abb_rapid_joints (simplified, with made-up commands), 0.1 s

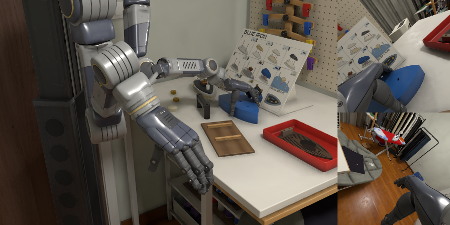R joints 41 4 19 127 22 -100 -31, 302 -421 1040, 0 0 -100, 94 -34 0, 96, tips 15 -12 123, 21 106 124, 4 106 125, -13 107 122, -28 104 102. L joints -71 28 122 91 5 -32 -39, 450 348 849, 19 10 -98, -86 -46 -22, 96, tips 16 11 123, 21 -99 126, 4 -99 125, -12 -104 122, -28 -96 106. Torso joints 717. Base. Camera 394 -1030 1441, -16 90 -41, 99 16 -4
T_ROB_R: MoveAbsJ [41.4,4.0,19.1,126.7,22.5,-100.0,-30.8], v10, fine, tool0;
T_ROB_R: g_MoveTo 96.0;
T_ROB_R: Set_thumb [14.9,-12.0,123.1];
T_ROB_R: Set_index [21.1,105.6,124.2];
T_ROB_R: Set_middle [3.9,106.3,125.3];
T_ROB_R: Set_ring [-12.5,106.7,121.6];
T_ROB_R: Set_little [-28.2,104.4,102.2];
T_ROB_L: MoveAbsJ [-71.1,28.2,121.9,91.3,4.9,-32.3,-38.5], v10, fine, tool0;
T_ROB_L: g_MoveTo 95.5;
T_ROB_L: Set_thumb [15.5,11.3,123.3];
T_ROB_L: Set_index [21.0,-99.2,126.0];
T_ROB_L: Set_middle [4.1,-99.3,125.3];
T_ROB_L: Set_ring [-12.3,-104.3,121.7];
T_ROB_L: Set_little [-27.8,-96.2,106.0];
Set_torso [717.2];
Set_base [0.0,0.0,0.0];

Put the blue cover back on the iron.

T_ROB_L: MoveAbsJ [-70.8,28.4,121.7,91.5,4.6,-32.5,-38.4], v20, fine, tool0;
T_ROB_L: g_MoveTo 74.1;
T_ROB_L: Set_thumb [16.6,-33.5,125.4];
T_ROB_L: Set_index [20.1,-76.1,126.8];
T_ROB_L: Set_middle [4.1,-87.1,125.3];
T_ROB_L: Set_ring [-12.4,-98.4,122.6];
T_ROB_L: Set_little [-28.1,-95.0,106.5];
